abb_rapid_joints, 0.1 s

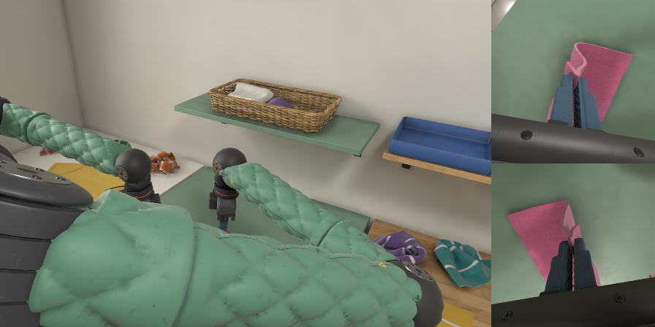R joints 57 40 -74 113 -112 90 124, 656 -97 918, -4 8 -100, -82 -57 -2, 4. L joints 68 42 -94 128 -118 82 33, 539 70 918, 6 -7 -100, 82 57 1, 4. Torso joints 796. Base. Camera -31 -546 1558, 77 43 -46, 50 -87 3
T_ROB_R: MoveAbsJ [56.7,40.4,-73.9,113.3,-112.2,90.0,124.1], vmax, fine, tool0;
T_ROB_R: g_MoveTo 4.4;
T_ROB_L: MoveAbsJ [67.6,42.2,-93.5,128.4,-118.3,82.1,32.6], vmax, fine, tool0;
T_ROB_L: g_MoveTo 4.4;
Set_torso [795.5];
Set_base [0.0,0.0,0.0];

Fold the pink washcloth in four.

T_ROB_R: MoveAbsJ [56.6,40.5,-74.0,113.3,-111.7,90.5,124.0], vmax, fine, tool0;
T_ROB_R: g_MoveTo 0.0;
T_ROB_L: MoveAbsJ [67.2,42.2,-93.5,128.3,-117.9,81.7,32.6], vmax, fine, tool0;
T_ROB_L: g_MoveTo 0.0;
Set_base [0.0,-0.1,0.0];
